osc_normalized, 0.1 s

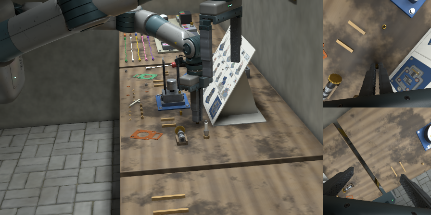R 732 -406 348, 0 1 -100, -64 -77 0, 128. L 717 39 23, 0 0 -100, 70 72 0, 9. Base. Camera 515 -1672 734, 4 93 -36, 100 -7 -6

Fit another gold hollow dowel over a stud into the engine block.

[0.000, 0.000, 0.000, 0.000, 0.000, 0.000, -1.00, 0.002, 0.001, 0.122, 0.000, 0.000, 0.000, 1.00, 0.000, 0.000, 0.000]
